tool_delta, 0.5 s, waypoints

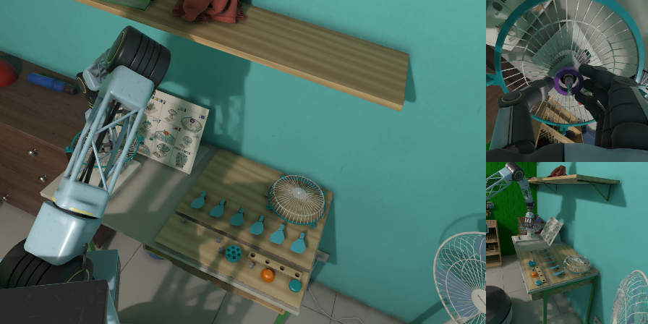R -407 979 995, 0 100 -1, 41 -1 -91, 53, tips 0 -36 175, 30 29 177, 0 40 178, -30 28 176. Camera 1151, 10 71 70, 99 -14 0

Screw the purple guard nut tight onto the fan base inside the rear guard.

R500500514500500500485t500511497i500498499m500484497r500499500
